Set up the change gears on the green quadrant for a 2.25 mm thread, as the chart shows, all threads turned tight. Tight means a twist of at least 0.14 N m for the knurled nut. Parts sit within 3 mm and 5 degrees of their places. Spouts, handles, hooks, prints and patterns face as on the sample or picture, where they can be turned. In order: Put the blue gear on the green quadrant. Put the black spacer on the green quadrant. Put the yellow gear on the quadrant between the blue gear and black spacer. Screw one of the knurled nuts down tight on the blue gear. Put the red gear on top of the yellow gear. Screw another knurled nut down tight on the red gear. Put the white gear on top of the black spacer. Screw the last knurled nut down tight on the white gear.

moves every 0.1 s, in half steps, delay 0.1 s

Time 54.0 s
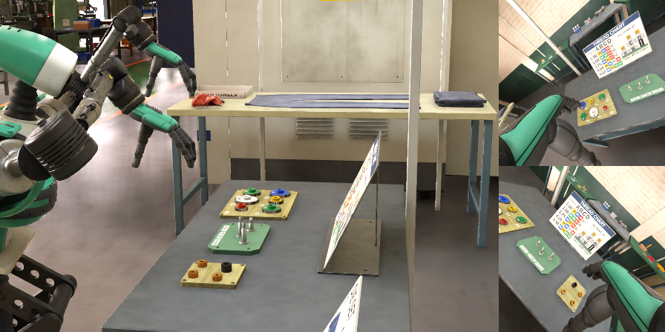C513 R454590653499600499600501506096t515488623i521606624m504606625r487607622l472604602e420562569 L449566756500600500400500494096t515512623i521394624m504394625r487393622l472396602e376570801

hold
Lm500502500
Li498500500m500519499r500511501l500502501
Li496500500m500544485r500542494l502524507
Li495500500m502555462r502563467l506554496
Lm502541456r503551448l507561468
Li498500500m502517469r502523457l505538455
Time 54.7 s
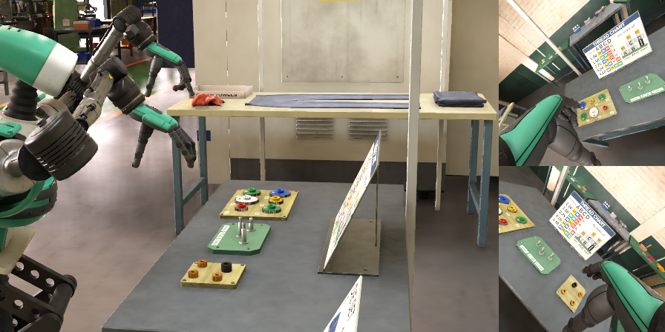C513 R454590653499600499600501506096t515488623i521606624m504606625r487607622l472604602e420562569 L449566756500600500400500494080t515512623i517394624m504439609r488438613l474424609e376570801

Ll501510466
Lm500501494l500499484
Lm500500496r500500498
Lr500499496l501500496
Ri501500500r500489501l500498501 Lr500500498
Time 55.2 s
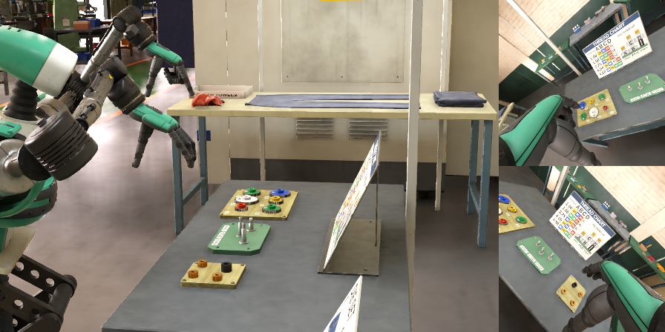C513 R454590653499600499600501506096t515488623i521606624m504606625r487607622l472604602e420562569 L449566756500600500400500494072t515512623i515394624m506456575r490461570l478461561e376570801

Ri502500500m501500500r500458494l502476507 Lr500500498
Ri502500500m502500500r502437467l506446496 Lr500500499
Rm502500500r503450448l507439468
Rr502477457l505462455
Rl501489465
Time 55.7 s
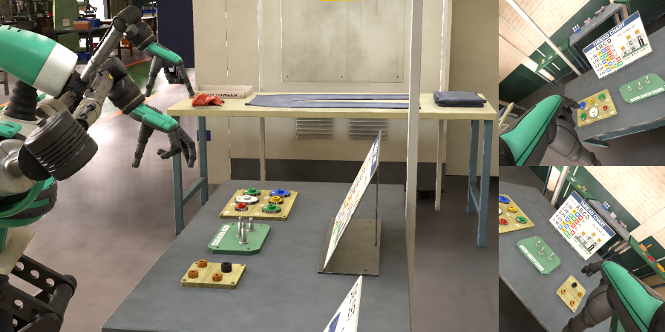C513 R454590653499600499600501506096t515488623i523605624m506606625r489543591l477549597e420562569 L449566756500600500400500494072t515512623i515394624m506456575r490460567l479461559e376570801

Rl500500486
Ri500498501r500501495l500501494
R508500497t500506501i500491501m500494500 L511500505t500494502i500505502
R521500490502500500500t500511501i500486501m500488500 L531500514500498500500t500489501i500511501
R536500484504502500500t500511501i501488500m500488500 L553500525t500489501i500511501
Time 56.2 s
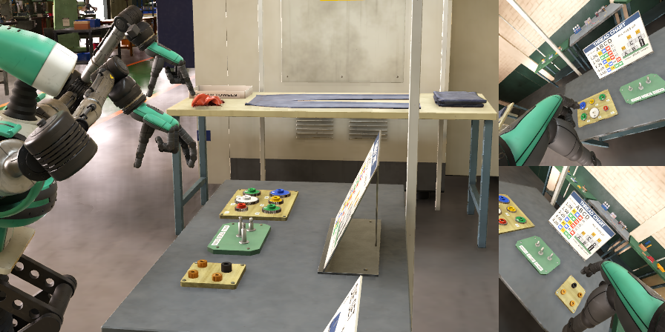C513 R454590653499600499600501506096t515489623i523602625m506605625r490540567l478539561e420562569 L450566756500600500400500494071t515511623i515396624m506456575r490460567l479461559e377569801

R547498481t500512500i501490500m500488500 L571498531500498500500t500490499i500511497
R555498478504502498500t500513500i500489500m500488500 L582498536500496500500t500491495i500512488
R559500475504504498500t500512500i500488500m500488500 L590500541t500489489i501514483
R562502473504504498500t500513500i500489500m500488500 L595500544500496498500t501488484i501511486e540482483
R561506475504502500500t500511500m500488500 L597500544500494498500t501490487i501509494e545476477
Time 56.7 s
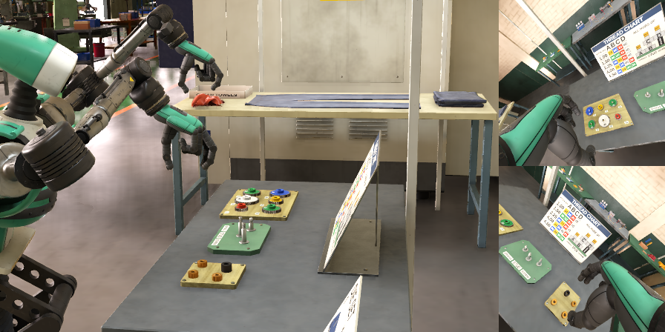C513 R469590647499600503600501503056t515511624i524580626m506583625r490540566l478539560e419566566 L472566766499600500400499491037t516490617i516421611m506456575r490460567l479461559e385566798

R559514475506502499500t500509500i500494500m500495500 L595498544500494498500t500492492i500503498e549480474
R557526477506504499500t500502500m500495500 L595498544t500497497i500503500e554480468
R549538480504504498500t500502500 L595498544500496498500t500496499e559480461
R540550483504502498500t500503499i500497499m500496499r500500499l501500499 L595498544500494498500t500498499i500503499m500500499r500499499e562482453
R528556487504502498500t501513498i499493499m500493498r500500497l501500497 L596504542t500492498i501509497m500500497r500500497l500500498e571482442
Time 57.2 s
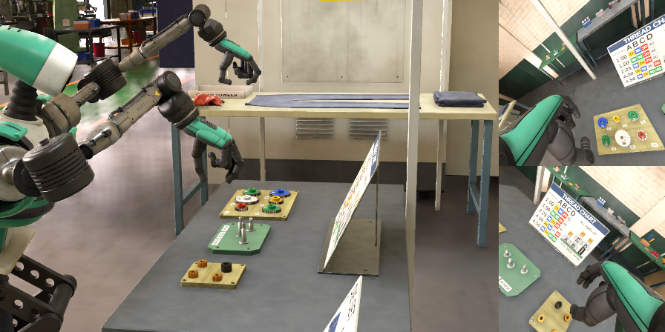C513 R484598641499600507600501501037t515520624i524572626m506572625r490540566l478539560e419571565 L498566779499600500401499487024t516480606i517427608m506456575r490460567l479461559e400560790

R517560492504504498500t500502500i500499500m500499500r500500499l500500499 L594506539500496496500t500501500i500501500m500501500r500500499l500500501e571484432
R508564497506504499500t500498501i500502501m500502501r500500501l500500501 L586524539502494496500t500496499i500504499m500500499r500500499l500500499
R502562498 L577544533t500502501i499495501m500500501r500500501l500500501
R500564498504502500500i500502500e491516491 L559568527500496498500m500500501
R500566500506504501500 L540586519500494498500
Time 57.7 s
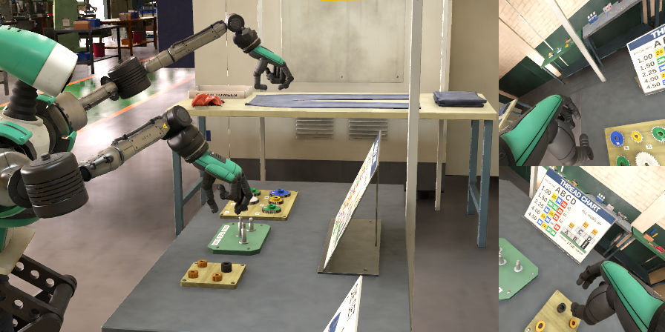C513 R488615639500599511600500499034t515523624i524571626m506572625r490540566l479539560e417578562 L520573789500600500401500483019t516477606i517430607m506456573r490460566l479461559e420557771

R500566500t500499500 L521598513
R498566500504502498500 L507602505500496498500
R498560500504502498500 L502602502500494498500
R500552500504502500500 L500602498e477540540
R500540500504502500500 L498604498500496500500e482536530
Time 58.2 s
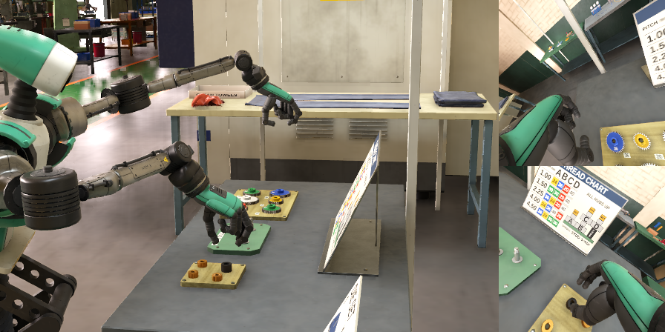C513 R487632639500599516600500496035t515522624i524572625m506572625r490540566l479539560e416583561 L525601791500600501402501479021t516478606i517428607m506457574r490460566l479461559e419570778

R500530500 L498604500500494500500e487536523
R500516498 L500602502e492536515
R500506500 L500602502500496500500
R500500500500502500500 L500596502500496500500
L500582500500496500500
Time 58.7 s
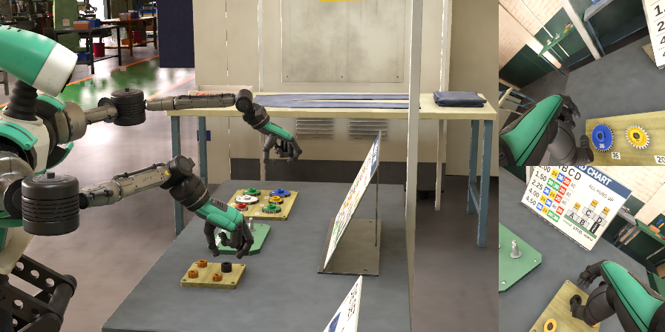C513 R488638639500599517600501495035t515522624i524572625m506572625r490540566l479539560e415586560 L524629791500600501403500475021t516478606i517428607m506457574r490460566l479461559e416580783

L500562500
R498498500 L498542498
L498526500
L500510500500498500500
L500500500
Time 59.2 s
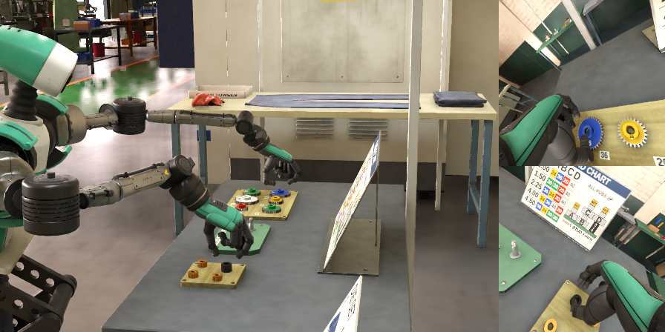C513 R487638639500599517600501495035t515522624i524572625m506572625r490540566l479539560e415586560 L524642791500600501404500474021t516478606i517428607m506457574r490460566l479461559e416586783

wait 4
L500498500
hold
hold
L498500500
L498504500
L496508502
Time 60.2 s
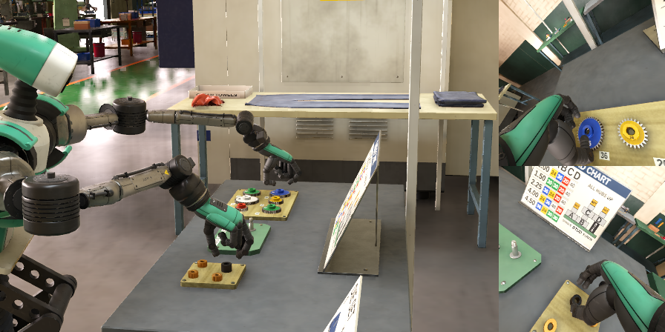C513 R487638639500599517600501495035t515522624i524572625m506572625r490540566l479539560e415586560 L524642791500600501404500473021t516478606i517428607m506457574r490460566l479461559e416586783

L496510502
L496510502
L496510500
L498510500500502500500
L500510500
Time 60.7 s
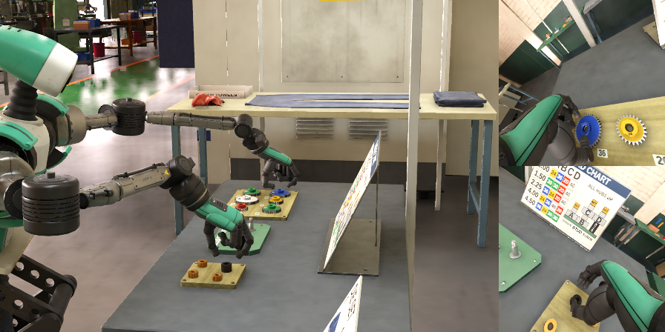C513 R487638639500599517600501495035t515522624i524572625m506572625r490540566l479539560e415586560 L523645791500600501404500473021t516478606i517428607m506457574r490460566l479461559e415587784

L500510500
L500508500
L500508500
L500508500
L498510500e502496498
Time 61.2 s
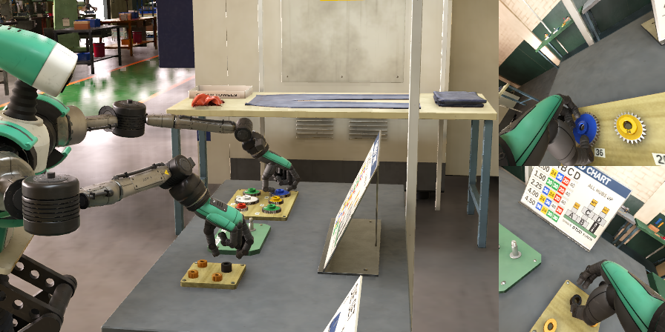C513 R487638639500599517600501495035t515522624i524572625m506572625r490540566l479539560e415586560 L524647791500600501403500474021t516478606i517428607m506457574r490460566l479461559e416588784

L498510500i500500501
L500498500e500504500
hold
Li500500501
hold
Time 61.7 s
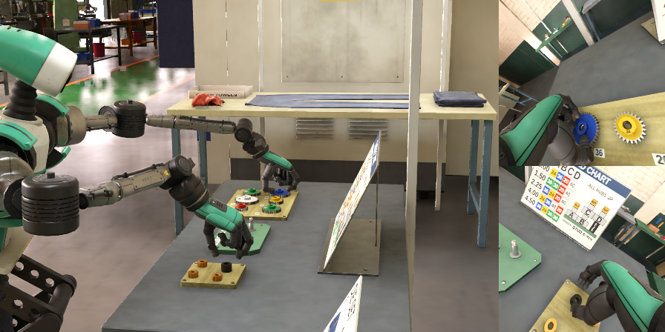C513 R487638639500599517600501495035t515522624i524572625m506572625r490540566l479539560e415586560 L524648791500600501404500474021t516478606i517428607m506457574r490460566l479461559e416588784

L498500500
hold
Lt501495500i501505500
hold
Li501505500
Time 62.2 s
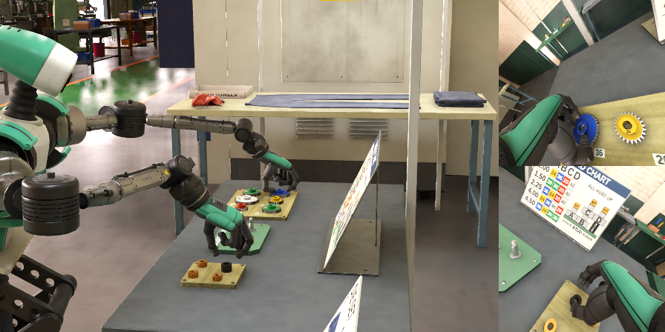C513 R487638639500599517600501495035t515522624i524572625m506572625r490540566l479539560e415586560 L524647791500600501403500474020t516477606i517429608m506457574r490460566l479461559e416588784

Lt500502500i500505500
Lt500503500i500505500
Li500505500
Li501505500
Li501505500
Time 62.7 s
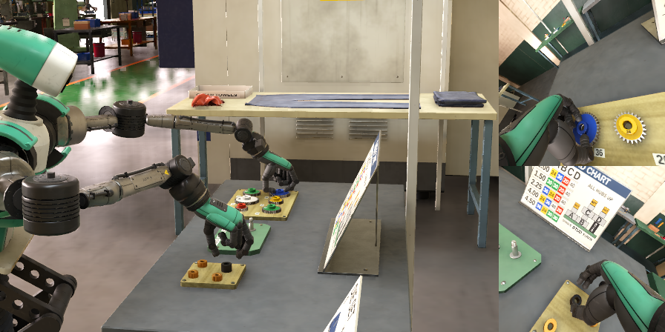C513 R487638639500599517600501495035t515522624i524572625m506572625r490540566l479539560e415586560 L524648791500600501404500474015t517477606i518438607m506457574r490460566l479461559e416588784

Li501505500
Lt500496499i500503498m500500499r500499499
Lt501491498i501506496m500500497r500500497l500500498
Lt501488496i502509494r500500497l501500497
Lm500500497r500500497
Lt500490496i502513494m500500497r500500497l501499497
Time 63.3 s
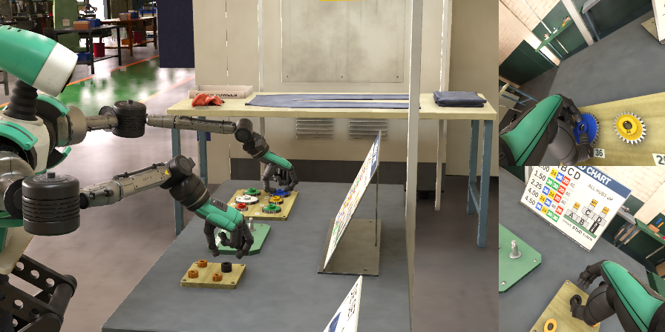C513 R487638639500599517600501495035t515522624i524572625m506572625r490540566l479539560e415586560 L524648791500600501403500474010t518473606i519439607m506457572r490460564l479461558e416588784

L500496500m500500497r500500497
L500490500m500500497r500500497l500500498
L500474500500502500500m500500497r500499497l500500498
L500454500500506500500
L495436489500508500500m500500497r500499498l500499498
